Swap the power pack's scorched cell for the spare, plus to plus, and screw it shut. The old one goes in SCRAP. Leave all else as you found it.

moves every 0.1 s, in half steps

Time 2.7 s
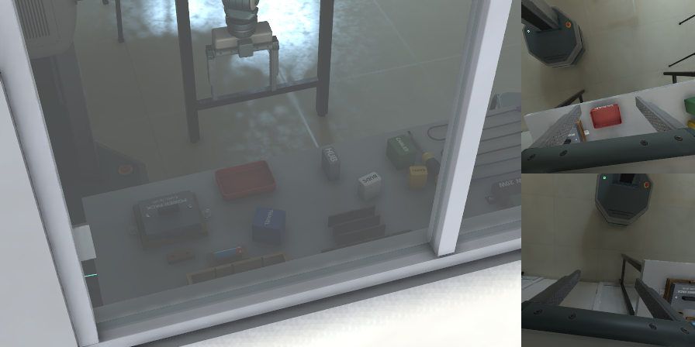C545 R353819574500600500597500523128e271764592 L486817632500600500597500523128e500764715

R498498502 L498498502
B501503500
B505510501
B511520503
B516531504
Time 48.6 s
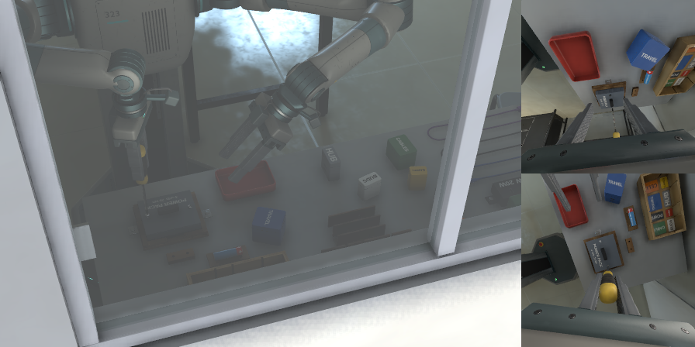C545 R432820568500600500475500403029e348744578 L477832583437575481529500404070e571779665

R496496501498650500500e513458520
R496496501498650500500
R496498501498650500500
R496498501500650500500e518454526
R496498503500650500500
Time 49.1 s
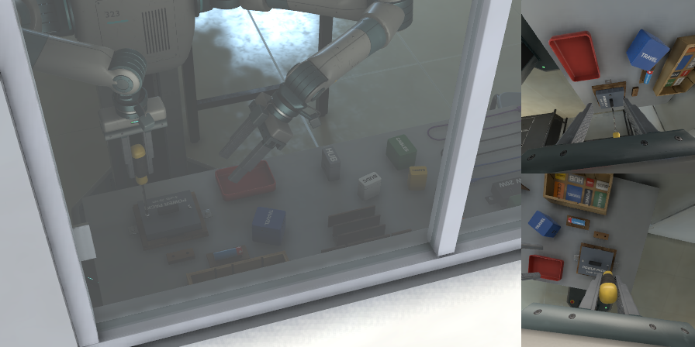C545 R432820568499600500403499475029e350735583 L477832583437575481529500404070e571779665

R496498503500650500500
R496498503498648500500
R496498503498648500500
R496496503500642500500e529452534
R498498502500602500500
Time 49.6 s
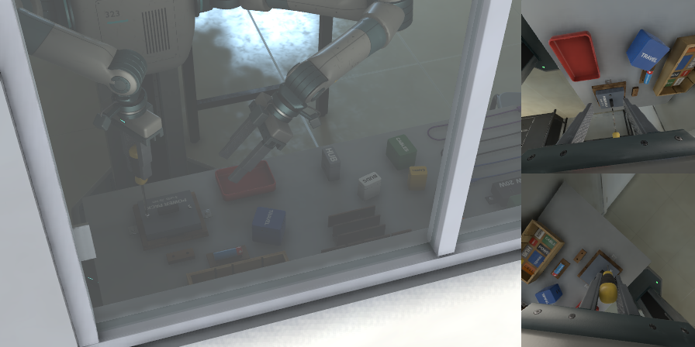C545 R432820568499600501431499572029e354724590 L477832583437575481529500404070e571779665

R498500502500556500500
R498506502500522500500
R498510500
R498510500
hold
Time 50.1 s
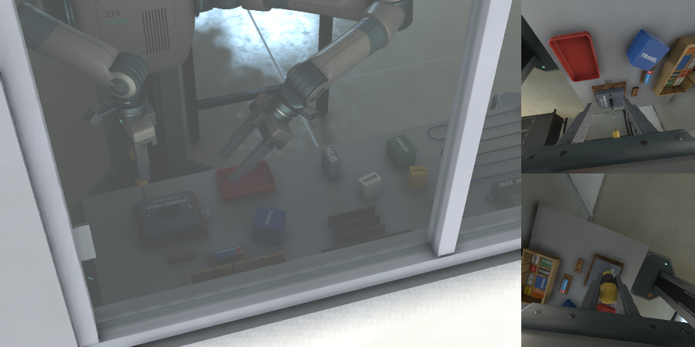C545 R432821568499600501451499587029e357722592 L477832583437575481529500404070e571779664

hold
R498502502500452498500
R498502500500402498500
R498502500500364500500
R498502500502352500500
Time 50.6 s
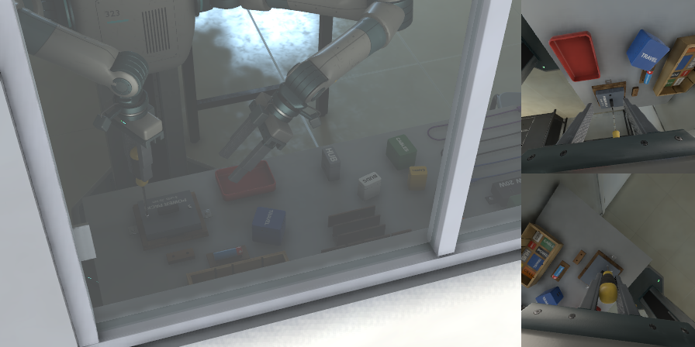C545 R432821568498600500420499561029e355726588 L477832583437575481529500404070e571779664

R498502500502348498500e476558463
R498502500502346498500
R498502500502346498500
R498502502502346498500
R498502502502346498500e483554470
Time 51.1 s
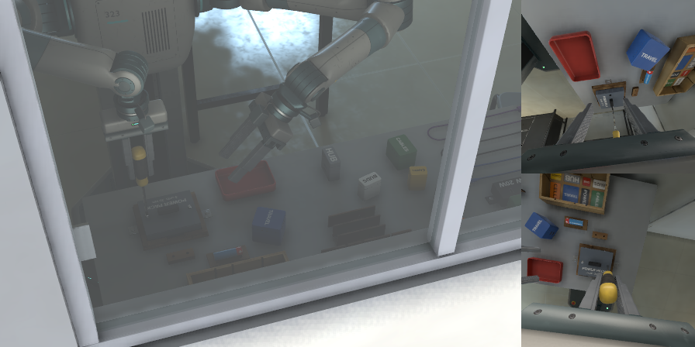C545 R432821568498600499409498458029e350737582 L477832583437575481529500404070e571779665

R498502502502344498500
R498502502502344498500
R498502502500344498500e489550477
R498502502502346500500
R498502502502346500500
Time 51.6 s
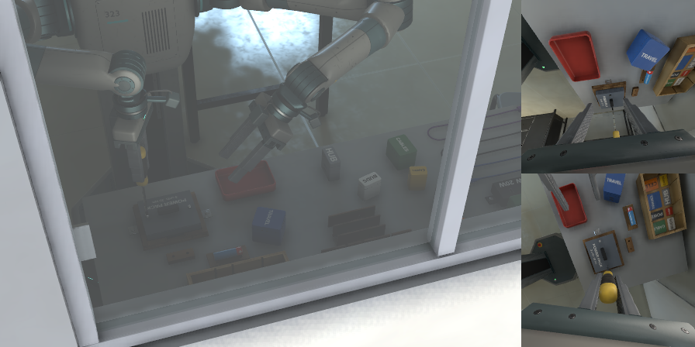C545 R432821568499600499495499400029e348746577 L477832583437575481529500404070e571779665

R498502502502346500500e493546481
R498502502502346498500
R496502503502346498500
R496502503500344498500e496544484
R496502503500344500500
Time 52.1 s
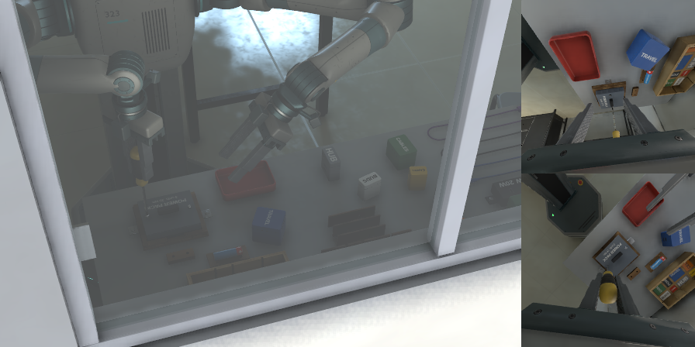C545 R432821568500600499586499449029e347754574 L477832583437575481529500404070e571779665

R496502503500346500500
R498502502500346500500e502538488
R496502503502354500500
R496502503502394500500
R498502502500440500500
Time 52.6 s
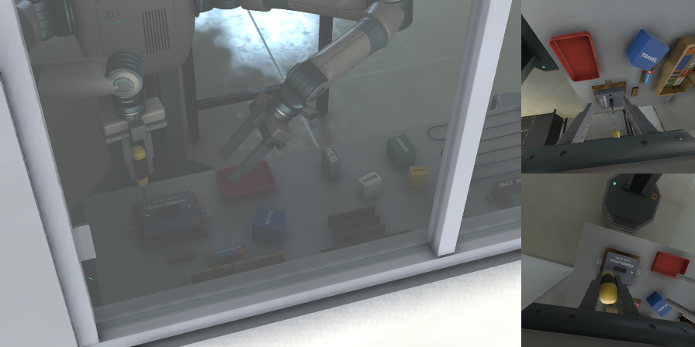C545 R432821568500600500588500547029e347761572 L477832583437575481529500404070e571779665

hold
hold
hold
hold
R498502500502508498500
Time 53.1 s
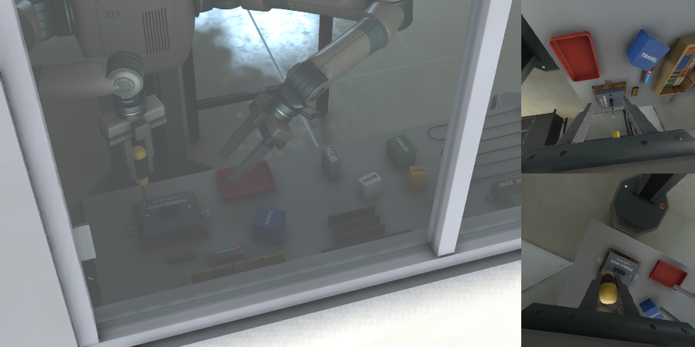C545 R432821568500600500583500556029e347762572 L477832583437575481529500404070e571779665

R498500500502516498500
R498496502500516498500
R498490502500510500500
R498476502500506500500
R498464502500510500500
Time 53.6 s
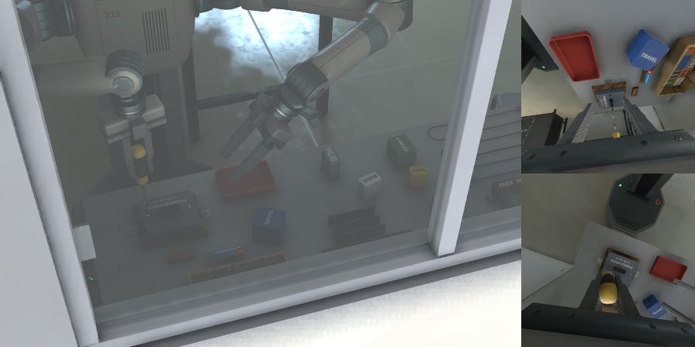C545 R432820568500600501587499549029e347761572 L477832583437575481529500404070e571779665

R503462504500530500500
R507468505500554500500e511468508
R513478506500586500500e518464510
R519488507500612500500e520464511
R522494509502628500500e524466511
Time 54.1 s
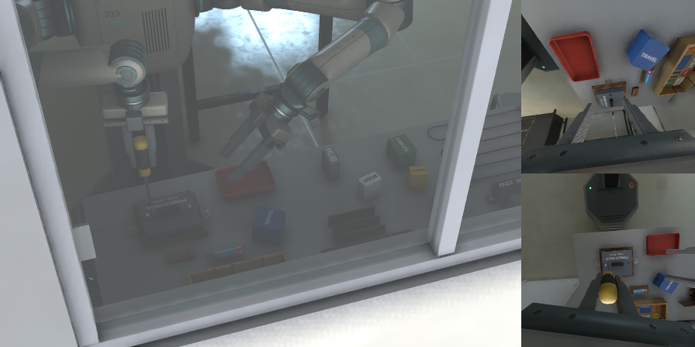C545 R435815569500600500600500499029e349754574 L477832583437575481529500404070e571779665

R522496509502636500500e526468510
R522498509500638500500e526464512
R522498509500638502500e528464514
R522498509500638502500e529462516
R524498509500640500500e529462516
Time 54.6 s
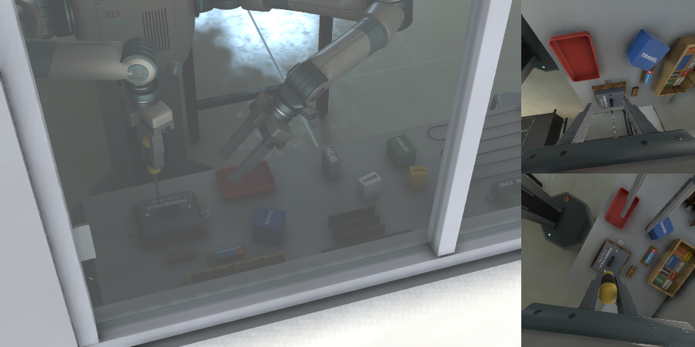C545 R439815570500600501562501422029e354746577 L477832583437575481529500404070e571779665

R522498509500640500500e529460518
R522498509500640500500
R522498509500638500500
R524498509500638500500
R522498509500638502500e538456527
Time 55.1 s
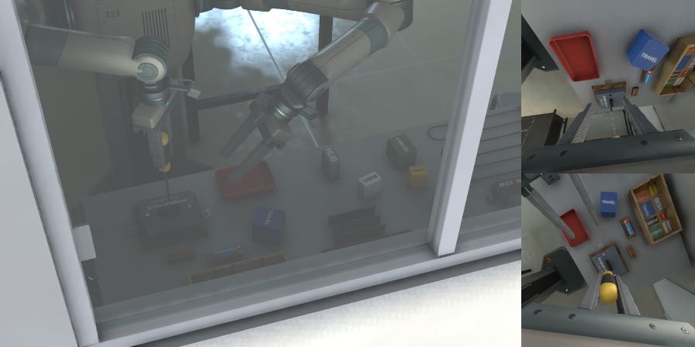C545 R445815572500600501459501409029e360738581 L477832583437575481529500404070e571779665

R521498507498640502500
R522498509498640502500
R522496509498640500500
R522496509500638500500e544454536
R522498509500638500500
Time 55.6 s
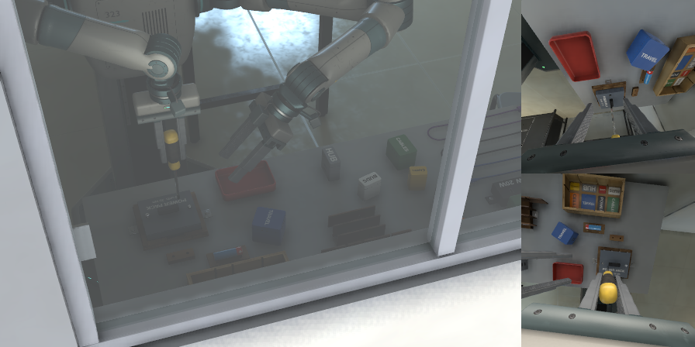C545 R450815574500600501401500485029e367727588 L477832583437575481529500404070e571779664

R521498507500638502500
R522498509498638502500
R521500507498626502500
R517506506498610500500
R511514504498578500500
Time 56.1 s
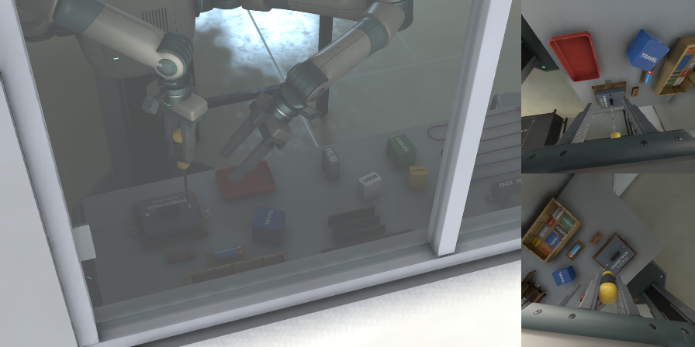C545 R455815575500600501427499568029e377719597 L477832583436575481529500404070e571779664

R505518503500548500500
R500518502500522500500
R498514502500510500500
hold
hold
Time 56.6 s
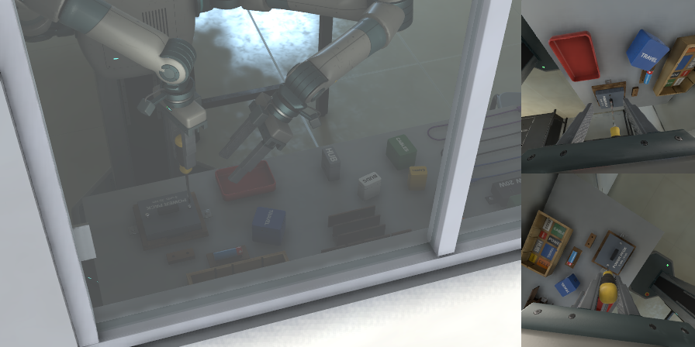C545 R455819575499600501438499578029e380718598 L477832583437575481529500404070e571779664

hold
hold
R496504501
R496508501e500514486
R496510501e497520480
R496510501e495522479
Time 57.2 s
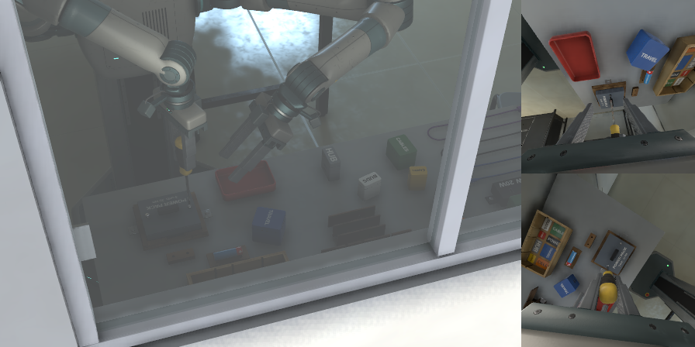C545 R455820575499600501438499578029e380719597 L477832583437575481529500404070e571779664

R496510503e497520482
R496512503
hold
hold
hold
hold
